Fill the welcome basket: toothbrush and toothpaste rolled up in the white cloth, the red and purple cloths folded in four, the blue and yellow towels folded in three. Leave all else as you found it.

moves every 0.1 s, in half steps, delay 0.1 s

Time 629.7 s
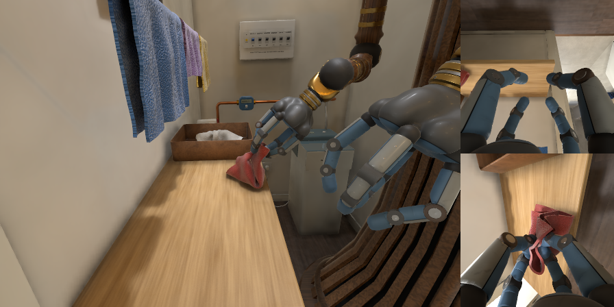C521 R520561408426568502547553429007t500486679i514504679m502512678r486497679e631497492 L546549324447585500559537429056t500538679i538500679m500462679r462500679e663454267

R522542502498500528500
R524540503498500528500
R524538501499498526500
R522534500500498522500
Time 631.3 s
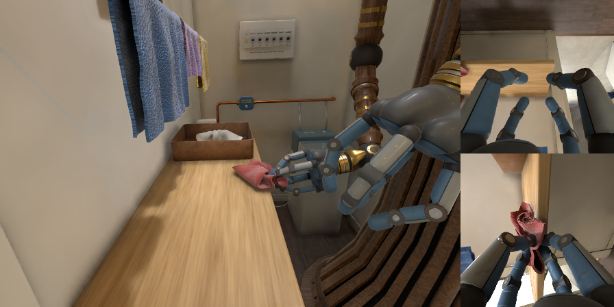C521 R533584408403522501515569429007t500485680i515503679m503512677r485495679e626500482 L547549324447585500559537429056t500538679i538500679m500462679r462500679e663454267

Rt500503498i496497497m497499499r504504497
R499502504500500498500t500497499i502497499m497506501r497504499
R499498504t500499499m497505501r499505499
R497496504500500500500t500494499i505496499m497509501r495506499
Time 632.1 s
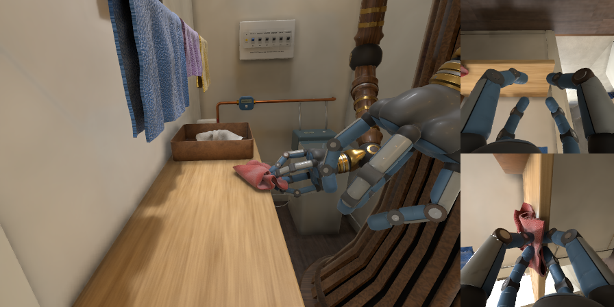C521 R533583408402522501515569430030t500475678i524499678m499525679r477502678e626500483 L546549324447585500559537429056t500538679i538500679m500462679r462500679e663454267

Rt500497500i503501501m501502500r491501501
R506500501499500504500r493500501
R510500502501500504500i500501500m500498499r499498500
R514500503501500504500t500505498i493501497m500491496r509498497
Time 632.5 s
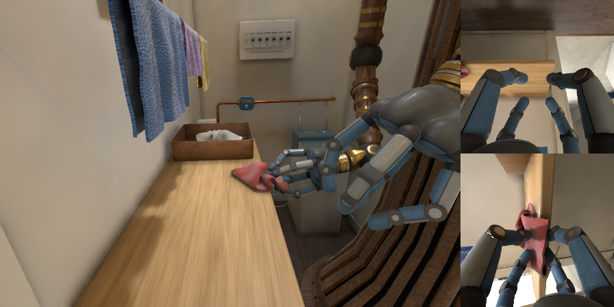C521 R534582408402519501513570430035t500472678i527500679m500526679r469502679e626500482 L546549324447585500559537429056t500538679i538500679m500462679r462500679e663454267

R514500503499500504500t500508496i487500494m500485493r516498494
R508500502t500509496i486500493m500485493r516499493
Ri491500496m500492496r510500496
Rt500502500i498500500m499498500r503501499
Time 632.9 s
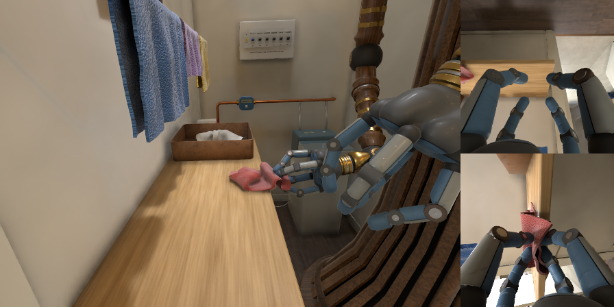C521 R536582408402518501512570430014t500480675i515500673m501514673r482499674e626500482 L546549324447585500559537429056t500538679i538500679m500462679r462500679e663454267

Rt500499501i502500501m499501501r500501500
Rt500498501i503500502m499503502r499501501
Rt500498502i504500503m499503503r498501502
Rt500498501i504499502m499504502r497501502
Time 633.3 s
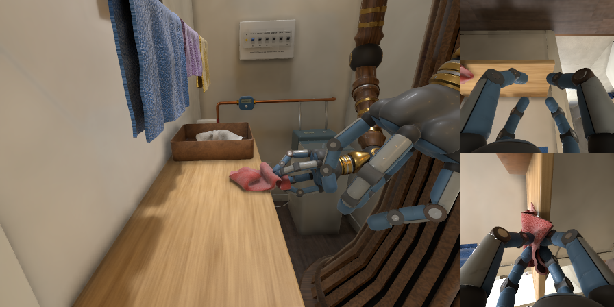C521 R536582408402518501512570430021t500477677i519500676m501518676r479500677e626500482 L546549324447585500559537429056t500538679i538500679m500462679r462500679e663454267

Rt500498501i503499502m499503502
Rr498500501
Rt500499501i502500501m500502501
hold
Ri500501500m500500501
Rt500503499i496500499m500496499r504500499
Rt500504498i495500497m500494497r505500498
R504500501t500507496i490500495m500490494r510500495
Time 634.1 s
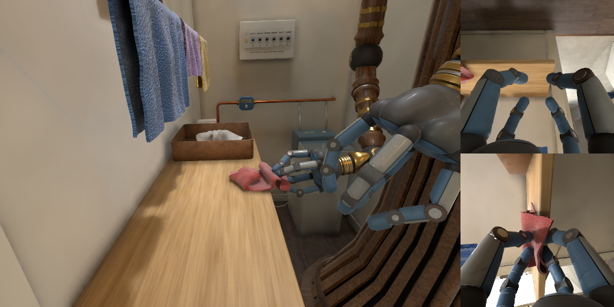C521 R536582408402518501512570430021t500477678i520500677m500518677r479500677e626500482 L546549324447585500559537429056t500538679i538500679m500462679r462500679e663454267

Rt500509495i487500493m500487492r513500493
hold
R502500502
Rt500505498
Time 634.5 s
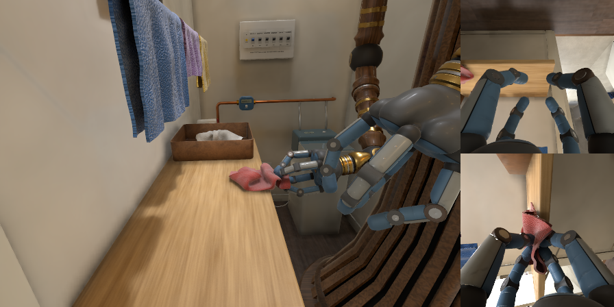C521 R536582408402518501512570430010t500483675i514502674m503513674r484498674e626500482 L546549324447585500559537429056t500538679i538500679m500462679r462500679e663454267

hold
R502500502m497491495
Rt500505497
Ri491498495
R502500500
hold
R502502502
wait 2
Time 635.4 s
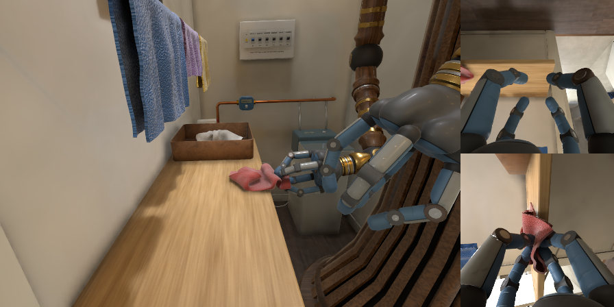C521 R536583408402518501512570430010t500483675i514502674m503512674r484497674e626500481 L546549324447585500559537429056t500538679i538500679m500462679r462500679e663454267

hold
R502496500500502498500
R502490500499502494500
R502482502500500490500
R501476504501500484500e511494539
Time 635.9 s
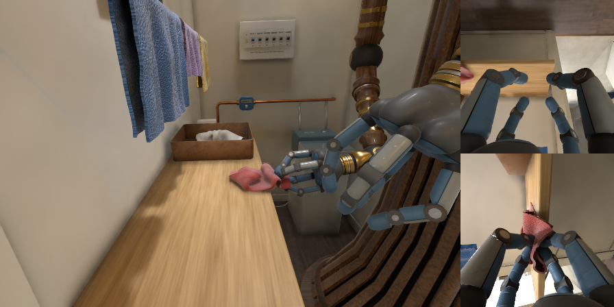C521 R537582408402521502514569429010t500483675i514502674m503512674r484497674e627499484 L546549324447585500559537429056t500538679i538500679m500462679r462500679e663454267

R502470502500500480500
R500464502498500479500
R500462502498500477500
R502462500500500478500
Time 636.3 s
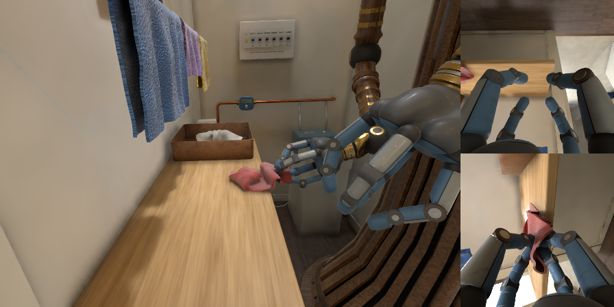C521 R537574408408539502526566429010t500483675i515502675m503513674r484498674e632497494 L546549324447585500559537429056t500538679i538500679m500462679r462500679e663454267

R502458500500500478500
R504454503499500475500t500505498
R506450501499500473500
R507446504500500471500
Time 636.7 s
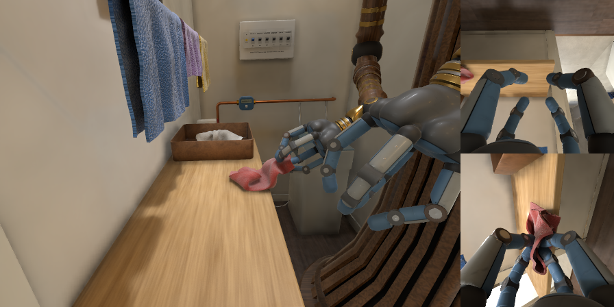C521 R538566408415553501537560429010t500483675i515502675m503513675r485498674e636495499 L546549324447585500559537429056t500538679i538500679m500462679r462500679e663454267

R510442502500500469500i490498495
R512442500500502469500m497490495
R512444500500502469500
R512448502500500471500t500505497r509502496
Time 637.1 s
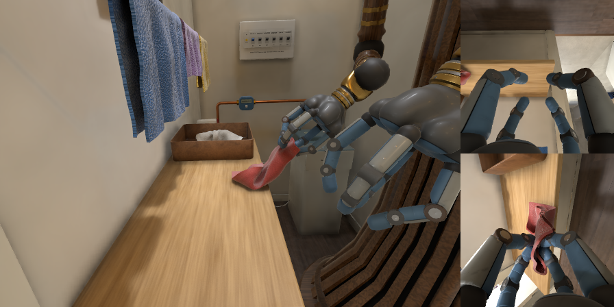C521 R540554408430572501550550429010t500483675i515502675m503513675r485498674e638495499 L546549324447585500559537429056t500538679i538500679m500462679r462500679e663454267

R512450502500500471500
R512452502502502472500
R512450502502502472500i489498494
R514450503502502472500
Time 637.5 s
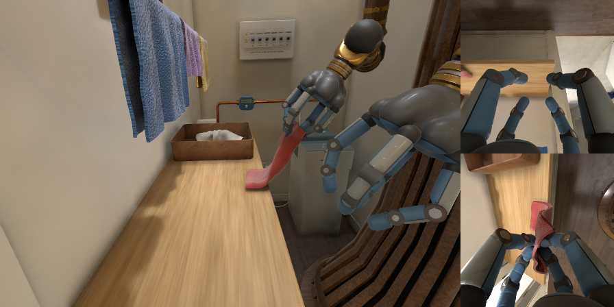C521 R544543408447585501560537429010t500484675i515502676m503513675r485498674e636496494 L546549324447585500559537429056t500538679i538500679m500462679r462500679e663454267

R514452501501502474500t500505498
R514454503501500474500
R512460502501500474500
R510466502501502476500t500505497m497489493
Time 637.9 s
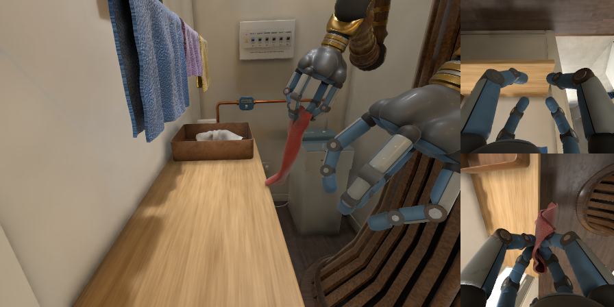C521 R548533408465594500566525429010t500484675i515503676m503513676r486498674e632499485 L546549324447585500559537429056t500538679i538500679m500462679r462500679e663454267

R507476504500502480500r509502496
R504486503501502484500
R498498502502502488500
R493508503502502490500
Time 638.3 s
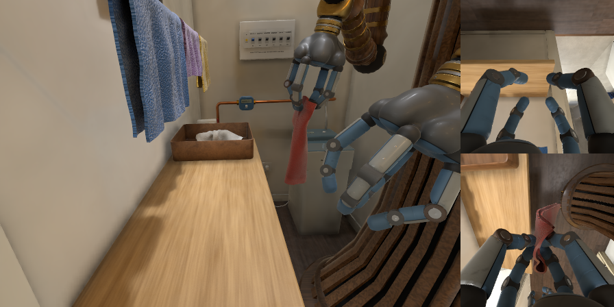C521 R549528408479598500569515429010t500484675i515503676m504513676r486498674e627500479 L546549324447585500559537429056t500538679i538500679m500462679r462500679e663454267

R489518502500502490500
R487524504500500492500
R487526504
R489520504500500498500
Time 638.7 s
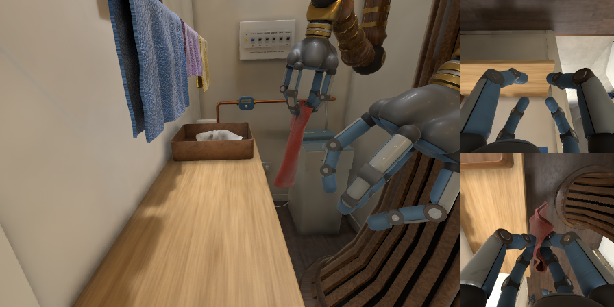C521 R547533408485599501569511429010t500484675i515503676m504513676r486498674e626500477 L546549324447585500559537429056t500538679i538500679m500462679r462500679e663454267

R495512503
hold
hold
R502498500
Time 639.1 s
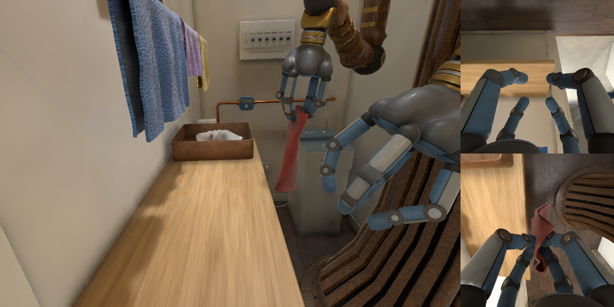C521 R545535408486599501569511429010t500484675i515503676m504513676r486498674e625501476 L546549324447585500559537429056t500538679i538500679m500462679r462500679e663454267

hold
hold
hold
hold
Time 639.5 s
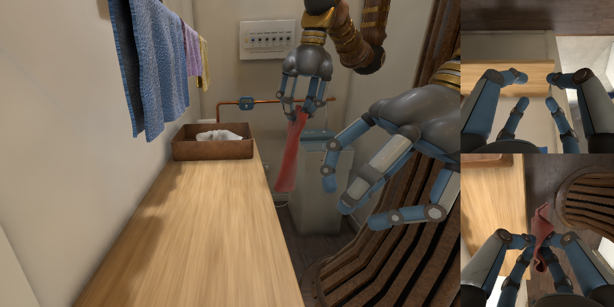C521 R545535408486599501569511429010t500484675i515503676m504513676r486498674e625501476 L546549324447585500559537429056t500538679i538500679m500462679r462500679e663454267

hold
hold
hold
hold
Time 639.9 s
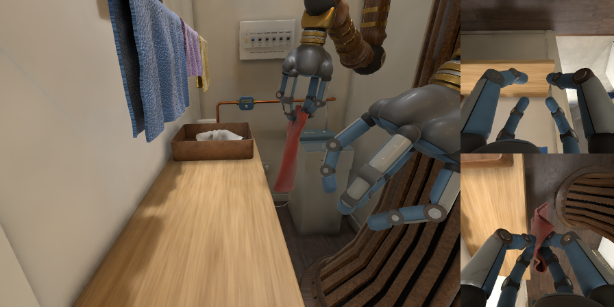C521 R545535408486599501569511429010t500484675i515503676m504513676r486498674e625501476 L546549324447585500559537429056t500538679i538500679m500462679r462500679e663454267

hold
hold
hold
hold
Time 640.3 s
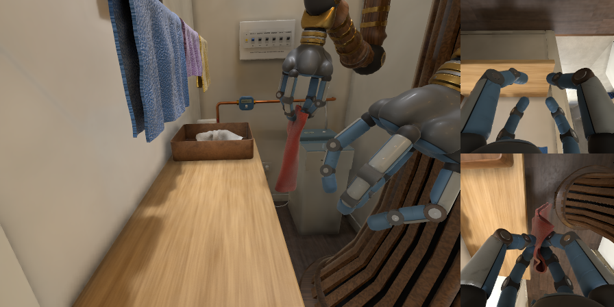C521 R545535408486599501569511429010t500484675i515503676m504513676r486498674e625501476 L546549324447585500559537429056t500538679i538500679m500462679r462500679e663454267

hold
hold
hold
hold
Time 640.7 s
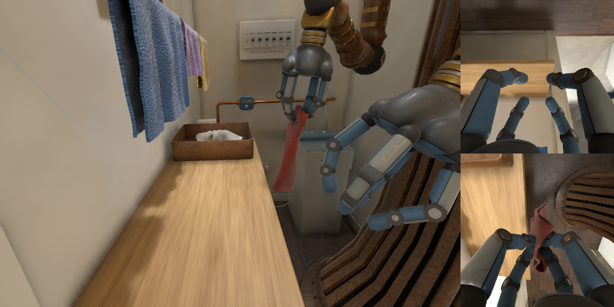C521 R545535408486599501569511429010t500484675i515503676m504513676r486498674e625501476 L546549324447585500559537429056t500538679i538500679m500462679r462500679e663454267

hold
hold
hold
hold
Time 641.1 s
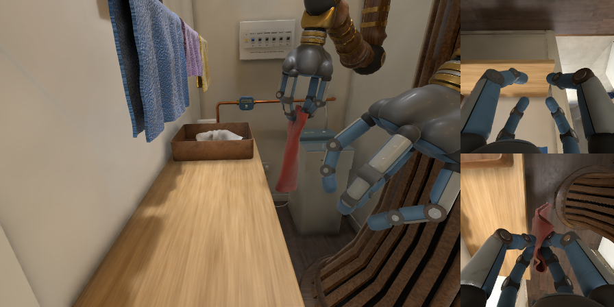C521 R545535408486599501569511429010t500484675i515503676m504513676r486498674e625501476 L546549324447585500559537429056t500538679i538500679m500462679r462500679e663454267

hold
hold
hold
hold
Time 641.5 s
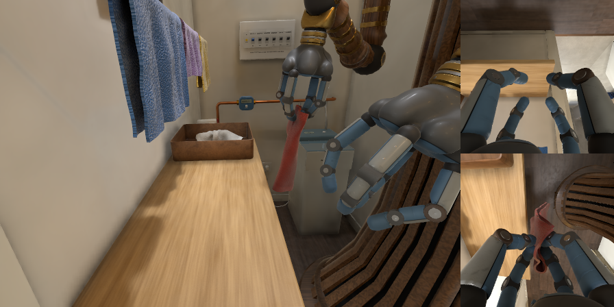C521 R545535408486599501569511429010t500484675i515503676m504513676r486498674e625501476 L546549324447585500559537429056t500538679i538500679m500462679r462500679e663454267

hold
hold
hold
hold
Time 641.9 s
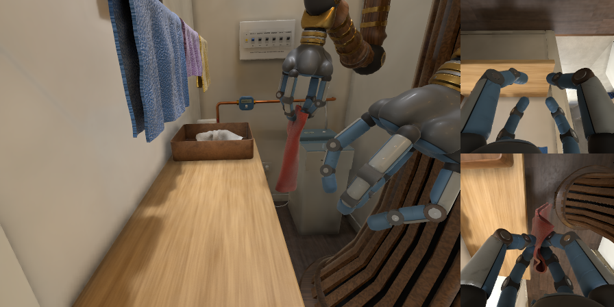C521 R545535408486599501569511429010t500484675i515503676m504513676r486498674e625501476 L546549324447585500559537429056t500538679i538500679m500462679r462500679e663454267

hold
hold
hold
hold
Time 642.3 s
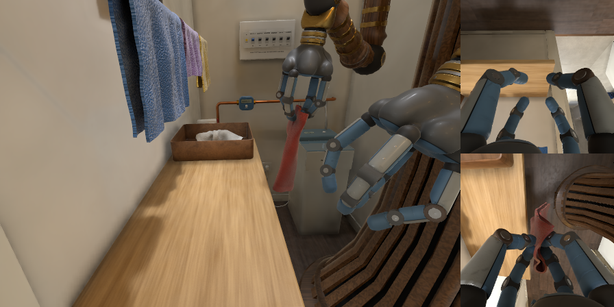C521 R545535408486599501569511429010t500484675i515503676m504513676r486498674e625501476 L546549324447585500559537429056t500538679i538500679m500462679r462500679e663454267

R497508504498500498500
R491518502499500496500
R483524503501500496500
R479528502501500496500
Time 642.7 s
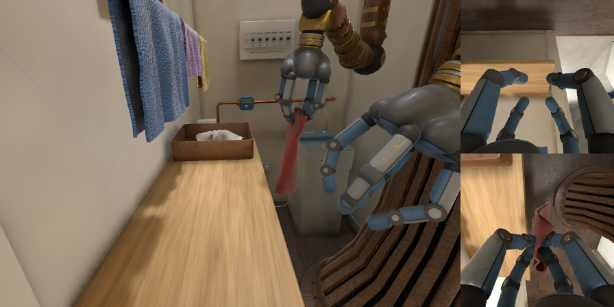C521 R544538408488599501570509429010t500484675i515503676m504513676r486498674e624501475 L546549324447585500559537429056t500538679i538500679m500462679r462500679e663454267

R477528503
R475524503
R473518503
R471514502
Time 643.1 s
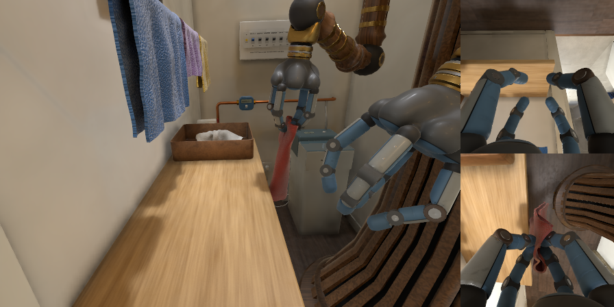C521 R538544408490599501570508429010t500484675i515503676m504513676r486498674e622501472 L546549324447585500559537429056t500538679i538500679m500462679r462500679e663454267

R467512501
R463510503500500502500
R459508502499500504500
R459508502t500505498
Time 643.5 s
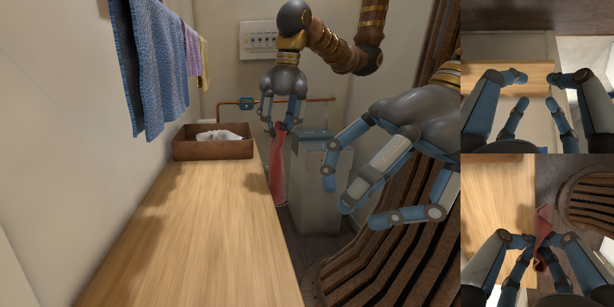C521 R530547408489599501570508429010t500484675i515503676m504513676r486498674e618501469 L546549324447585500559537429056t500538679i538500679m500462679r462500679e663454267

R459510502499500504500
R458512504
R459514502499500504500i488497493m496488493
R459518502499500504500
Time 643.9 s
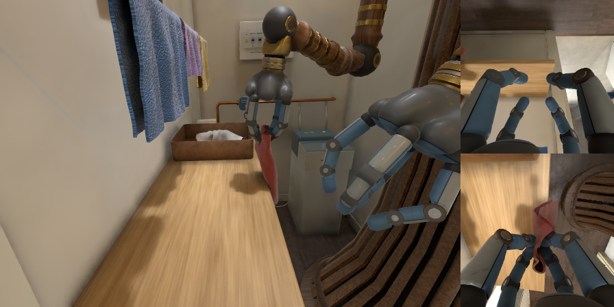C521 R520550408487599501570510429009t500484675i515503676m504513676r486498674e613501464 L546549324447585500559537429056t500538679i538500679m500462679r462500679e663454267

R456522503501500504500
R456524503501500504500
R461522502499500506500
R463520501t500506497
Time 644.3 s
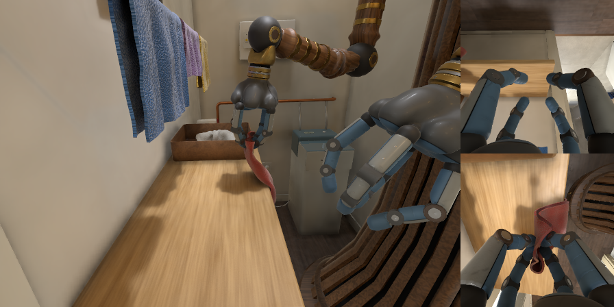C521 R510555408485599501569512429009t500484675i515503676m504513676r486498674e609501461 L546549324447585500559537429056t500538679i538500679m500462679r462500679e663454267

R467518501499500504500
R469516502499500506500
R473516503
R477514503501500504500
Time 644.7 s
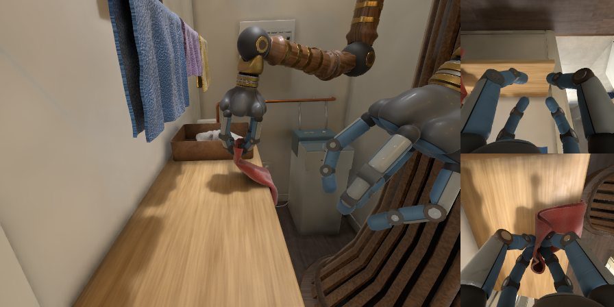C521 R502560408482598501569513429009t500484675i515503676m504513676r486498674e605500458 L546549324447585500559537429056t500538679i538500679m500462679r462500679e663454267

R479510502
R485506501499502504500
R493502503
hold
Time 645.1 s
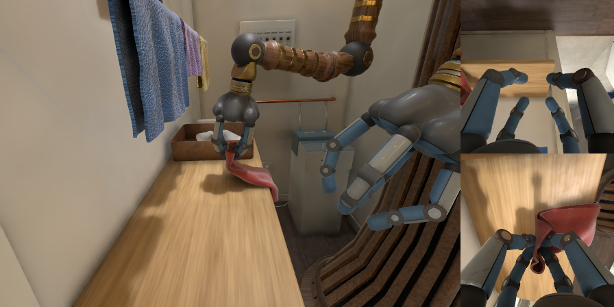C521 R497562408480598501568515428009t500484675i515503676m504513676r486498674e604500457 L546549324447585500559537429056t500538679i538500679m500462679r462500679e663454267

hold
hold
hold
hold
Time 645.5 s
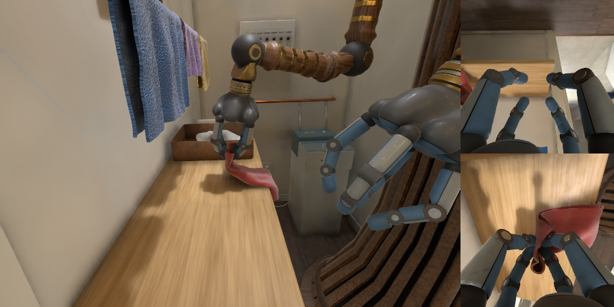C521 R497562409479598501568515428009t500484675i515503676m504513676r486498674e604500457 L546549324447585500559537429056t500538679i538500679m500462679r462500679e663454267

hold
hold
hold
hold
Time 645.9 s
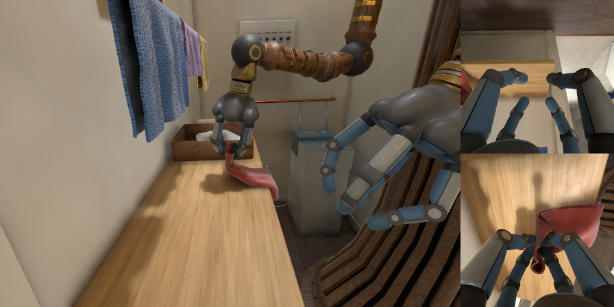C521 R497562409479598501568515428009t500484675i515503676m504513676r486498674e604500457 L546549324447585500559537429056t500538679i538500679m500462679r462500679e663454267

hold
hold
hold
hold
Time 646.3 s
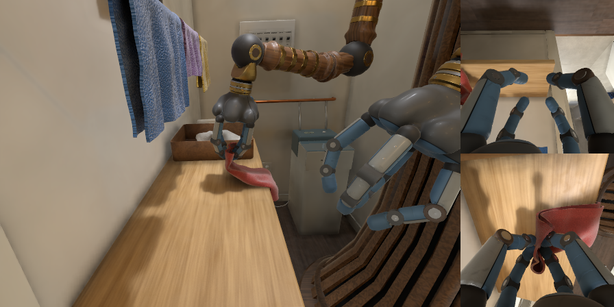C521 R497562409479598501568515428009t500484675i515503676m504513676r486498674e604500457 L546549324447585500559537429056t500538679i538500679m500462679r462500679e663454267

hold
hold
R496500501
R487500502500500502500
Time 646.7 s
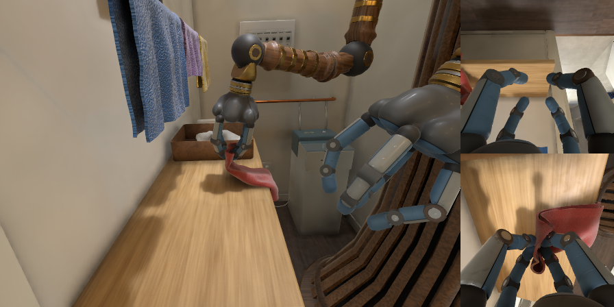C521 R497562409479598501568515428009t500484675i515503676m504513676r486498674e603500457 L546549324447585500559537429056t500538679i538500679m500462679r462500679e663454267

R479500502
R475500501499500504500
R475500501
R477500502
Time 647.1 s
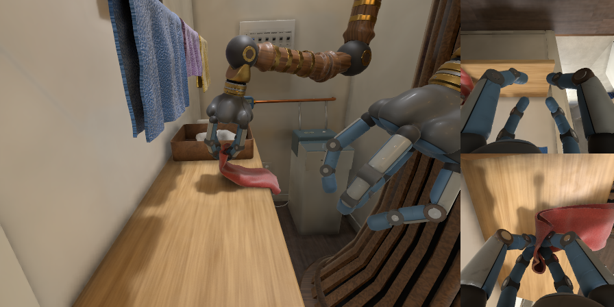C521 R491563409478597501568516428009t500484676i515503676m504513676r486498674e601499455 L546549324447585500559537429056t500538679i538500679m500462679r462500679e663454267

R481500502500500502500
R487500504501500504500
R493498503
hold
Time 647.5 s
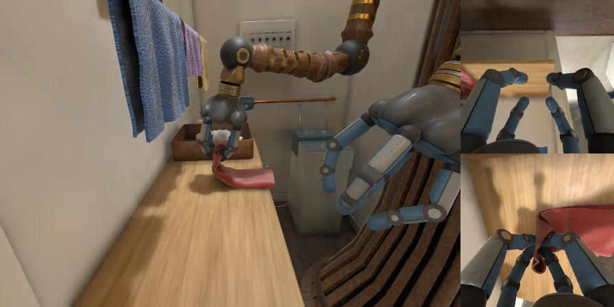C521 R488563409476597501568518428009t500484676i515503676m504513676r486498674e599499454 L546549324447585500559537429056t500538679i538500679m500462679r462500679e663454267

hold
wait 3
R504498501
hold
hold
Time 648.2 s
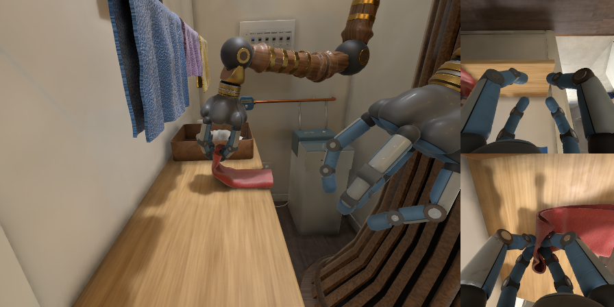C521 R488563409476597501568518428009t500484676i515503676m504513676r486498674e599499454 L546549324447585500559537429056t500538679i538500679m500462679r462500679e663454267

R502498502
hold
R505498503
R516496503499500504500
R528496504498500510500
R536496505500498512500
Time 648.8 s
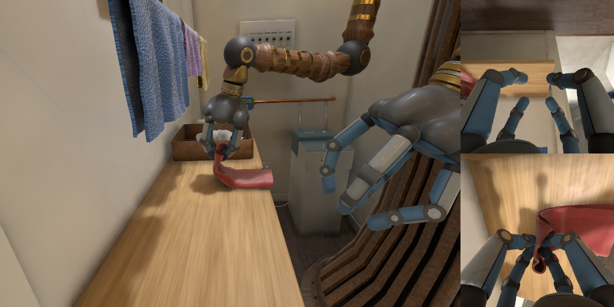C521 R491562409473596501567520428009t500484676i515503676m504513676r486498674e603500456 L546549324447585501559537429056t500538679i538500679m500462679r462500679e663454267

R538496504499498514500
R540498502499500514500
R540500502501500515500
R538502502501500516500
